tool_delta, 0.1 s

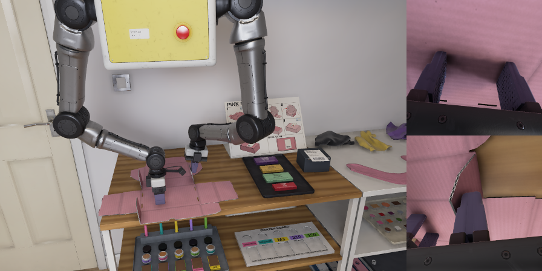R -63 614 1147, -19 98 -3, 97 19 16, 0. L -198 662 1009, 0 100 0, 16 0 -99, 64. Base. Camera 677, -1 37 93, 100 3 0

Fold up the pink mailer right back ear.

R500479521495500500501 L500500507500500500500 B500500500
